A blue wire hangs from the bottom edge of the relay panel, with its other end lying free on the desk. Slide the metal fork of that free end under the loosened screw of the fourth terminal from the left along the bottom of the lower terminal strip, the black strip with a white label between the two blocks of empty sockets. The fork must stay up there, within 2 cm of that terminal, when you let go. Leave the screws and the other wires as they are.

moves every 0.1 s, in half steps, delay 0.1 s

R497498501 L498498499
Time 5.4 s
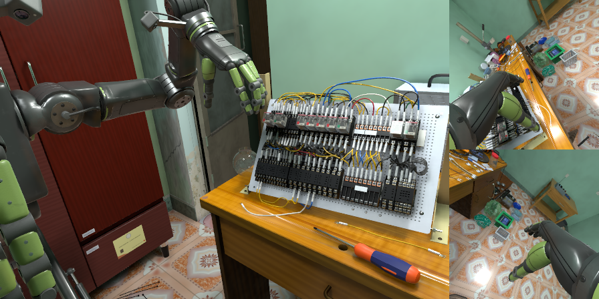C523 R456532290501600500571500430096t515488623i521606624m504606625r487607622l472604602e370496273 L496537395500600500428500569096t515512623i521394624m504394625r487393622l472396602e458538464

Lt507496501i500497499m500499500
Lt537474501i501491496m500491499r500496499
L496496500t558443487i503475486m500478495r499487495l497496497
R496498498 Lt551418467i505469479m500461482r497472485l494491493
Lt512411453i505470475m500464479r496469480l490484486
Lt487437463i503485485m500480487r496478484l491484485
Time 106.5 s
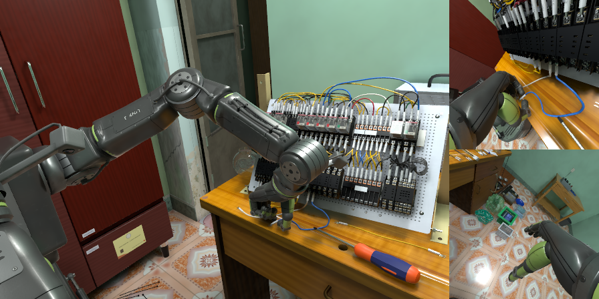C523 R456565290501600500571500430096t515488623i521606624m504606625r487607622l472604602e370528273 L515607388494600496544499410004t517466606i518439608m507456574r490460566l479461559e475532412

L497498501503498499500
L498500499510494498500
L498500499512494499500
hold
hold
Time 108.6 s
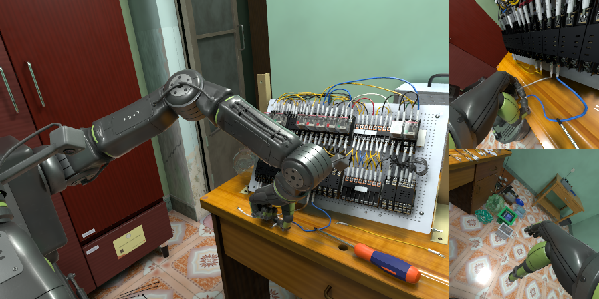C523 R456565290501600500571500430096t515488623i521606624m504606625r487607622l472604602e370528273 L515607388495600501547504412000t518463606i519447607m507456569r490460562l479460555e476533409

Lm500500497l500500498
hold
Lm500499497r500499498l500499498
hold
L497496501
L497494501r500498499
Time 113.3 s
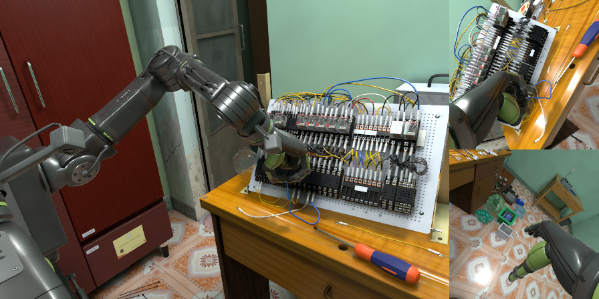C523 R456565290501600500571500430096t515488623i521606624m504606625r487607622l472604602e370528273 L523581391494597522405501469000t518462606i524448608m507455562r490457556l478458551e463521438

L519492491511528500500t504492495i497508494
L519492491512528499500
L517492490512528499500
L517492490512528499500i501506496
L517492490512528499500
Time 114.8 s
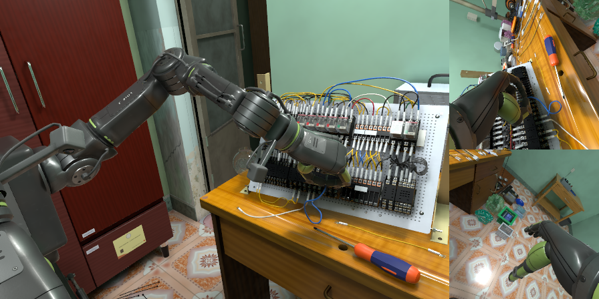C523 R456565290501600500571500430096t515488623i521606624m504606625r487607622l472604602e370528273 L544582383527582550411502545000t520463607i521448608m507455562r490457556l478458551e467523430

L531526479514522489500
L530528483514522489500
L525538489510518491500
L517548497507512494500
L511550505
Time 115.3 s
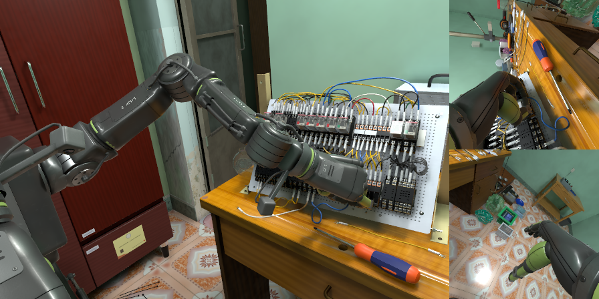C523 R456565290501600500571500430096t515488623i521606624m504606625r487607622l472604602e370528273 L554591378544572553421503562000t520462607i521448608m507455562r490457556l478458551e471527424

L507542510
L506526511
L504512511
L501502507
hold
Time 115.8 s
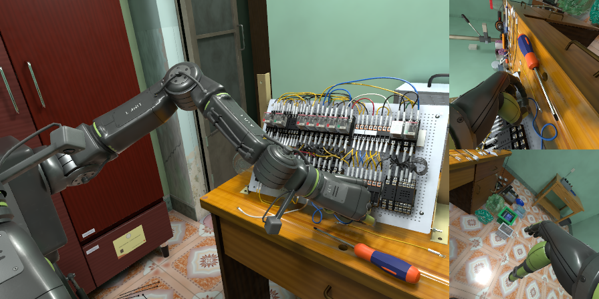C523 R456565290501600500571500430096t515488623i521606624m504606625r487607622l472604602e370528273 L556600381545572553422503563000t520462607i521448608m507455562r490457556l478458551e473531424

hold
hold
L497498501498500499500
L497498501496500500500
L499498502493500501500
L499498502491500500500
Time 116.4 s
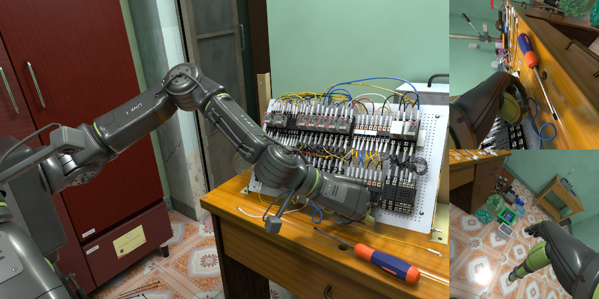C523 R456565290501600500571500430096t515488623i521606624m504606625r487607622l472604602e370528273 L556600381545573551422504563000t520462607i521448608m507455562r490457556l478458551e473531426

L498498504491500500500
L498498504493502501500
L499498502493500501500
L499500502491500500500
L498500504491500500500
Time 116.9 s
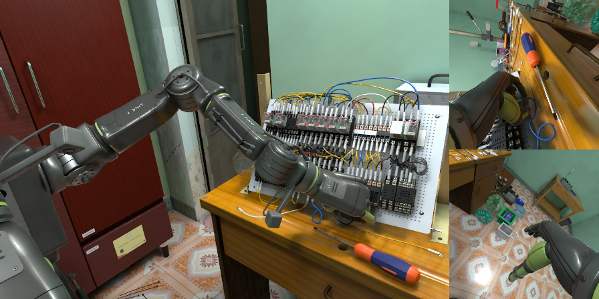C523 R456565290501600500571500430096t515488623i521606624m504606625r487607622l472604602e370528273 L557601381545578545422509563000t520462607i521448608m507455562r490457556l478458551e472533429

L498498504493500501500
L499498502493500501500
L499498502493500501500
L498500504493500501500
L500498504494500499500
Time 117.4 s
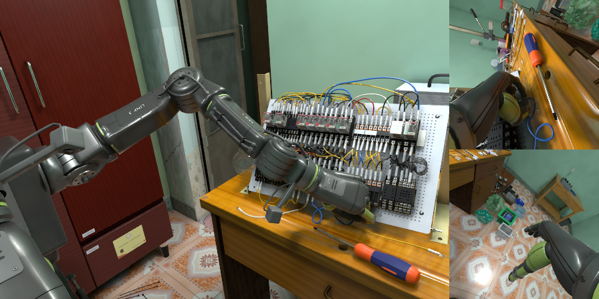C523 R456565290501600500571500430096t515488623i521606624m504606625r487607622l472604602e370528273 L557602382543581539422512562000t520462607i521448608m507455562r490457556l478458551e472534433

L502496505t500492495
L502496505
hold
hold
hold
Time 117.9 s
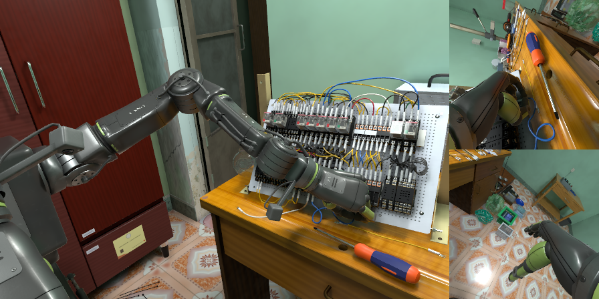C523 R456565290501600500571500430096t515488623i521606624m504606625r487607622l472604602e370528273 L557601383544581538423513562000t520462607i521448608m507455562r490457556l478458551e472535433

L498498504505504494500
L501496503509508489500
L501494503506506492500
L499494502
L499494502
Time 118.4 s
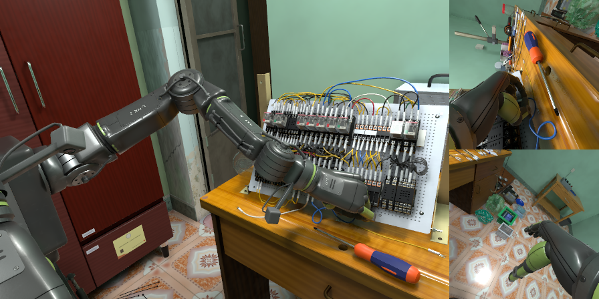C523 R456565290501600500571500430096t515488623i521606624m504606625r487607622l472604602e370528273 L558601383550577540426514565000t520462607i521448608m507455562r490457556l478458551e472535434

hold
hold
hold
L497498501507500494500
L496500498511498490500
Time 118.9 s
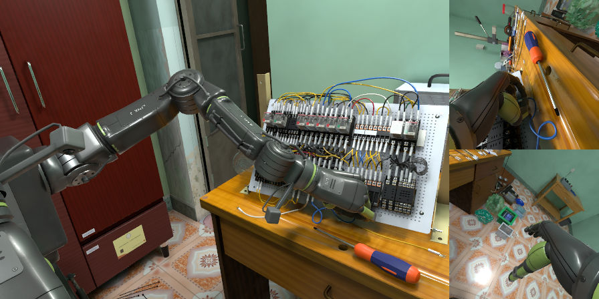C523 R456565290501600500571500430096t515488623i521606624m504606625r487607622l472604602e370528273 L558601383551575541426514566000t520462607i521448608m507455562r490457556l478458551e472535434

L496500498511500485500
L498500499509504484500
L499498502507504490500
L499496502
hold
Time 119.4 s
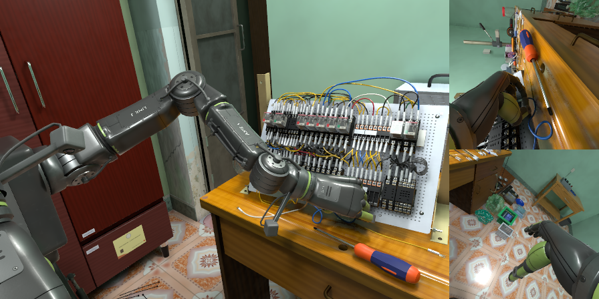C523 R456565290501600500571500430096t515488623i521606624m504606625r487607622l472604602e370528273 L559601384559567546428517568000t520462607i521448608m507455562r490457556l478458551e473536433

hold
L499494502
hold
L499492502
L498490504
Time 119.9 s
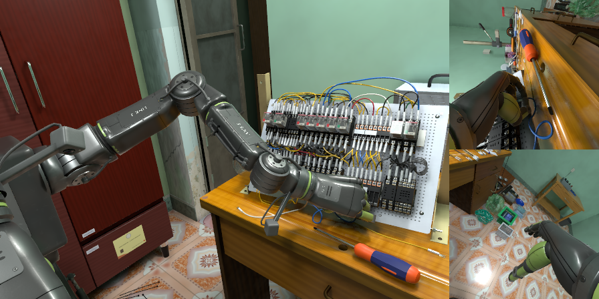C523 R456565290500600500571500430096t515488623i521606624m504606625r487607622l472604602e370528273 L559601384559567546428516568000t520462607i521448608m507455562r490457556l478458551e473536433

hold
hold
hold
L496494498
L494498495498498499500t498492495
L492496494492496503500
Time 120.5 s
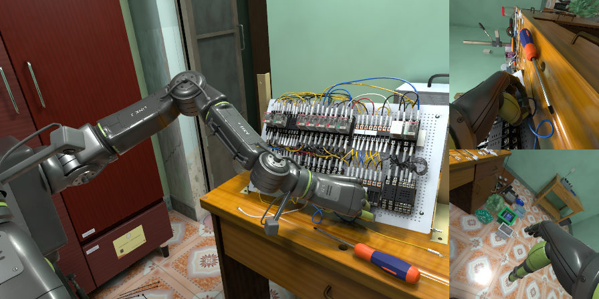C523 R456565290501600500571500430096t515488623i521606624m504606625r487607622l472604602e370528273 L559601384559567546428517568000t520462607i521448608m507455562r490457556l478458551e473536433

L493496497488496508500t499493496i500506496
hold
L497494501
hold
hold
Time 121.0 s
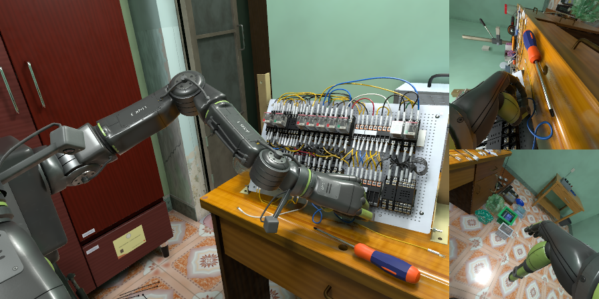C523 R456565290500600500571500430096t515488623i521606624m504606625r487607622l472604602e370528273 L558601383555571543426518565000t519462607i520448608m507455562r490457556l478458551e472536434

Lt500492495i500508495
L497494501498500499500
hold
hold
L496498498
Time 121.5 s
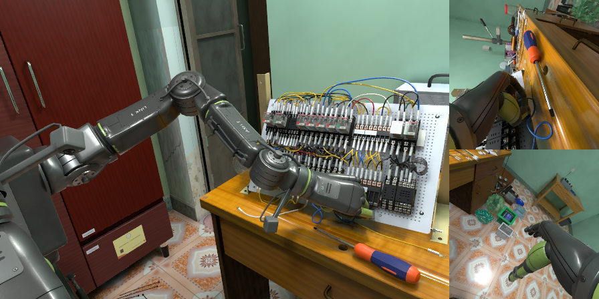C523 R456565290501600500571500430096t515488623i521606624m504606625r487607622l472604602e370528273 L558601383556572542426519565000t518462607i519447608m507455562r490457556l478458551e472537435

L495500496
L495502496
hold
L497498501
L499494502
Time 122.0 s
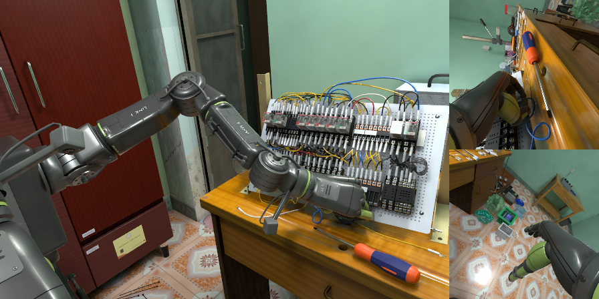C523 R456565290501600500571500430096t515488623i521606624m504606625r487607622l472604602e370528273 L558601383556571542426519565000t518462607i519447608m507455562r490457556l478458551e472537434

hold
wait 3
L500496500
hold
hold
hold
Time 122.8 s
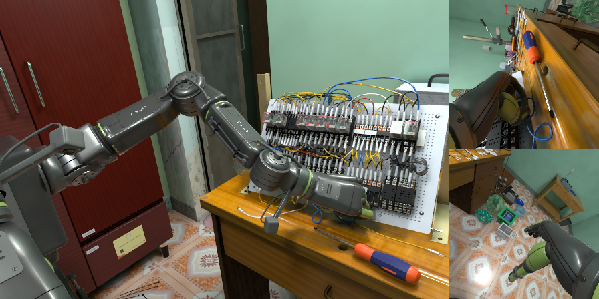C523 R456565290501600500571500430096t515488623i521606624m504606625r487607622l472604602e370528273 L558601383556572542426519565000t518462607i519447608m507455562r490457556l478458551e472537434

L499498502
L501498503
Lt500493496i502508494
hold
hold
hold
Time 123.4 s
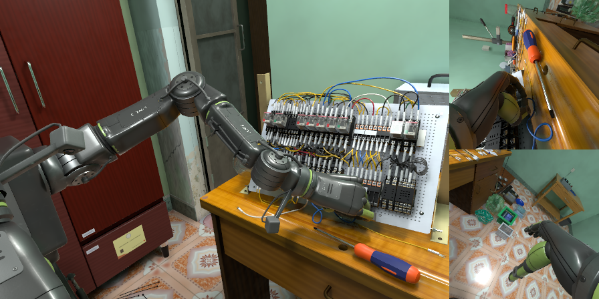C523 R456565290501600500571500430096t515488623i521606624m504606625r487607622l472604602e370528273 L559601383556571542426519565000t518462607i520448608m507455562r490457556l478458551e472537434

hold
L496494500
hold
L497494501
L499492502
hold
